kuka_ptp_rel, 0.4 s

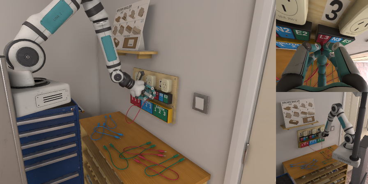R joints 16 36 126 -154 39 -67, 611 -231 298, 67 -48 -57, -74 -50 -44, 15, tips 0 -18 147, 17 -6 147, 6 5 142, 12 -17 94, -8 -4 142. Torso joints 942. Camera -250 -697 593, 81 53 -26, 55 -84 2

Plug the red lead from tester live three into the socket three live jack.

PTP_REL {A1 0.01, A2 0.41, A3 -2.34, A4 1.13, A5 -1.73, A6 -1.44}
GRIP(16.6)
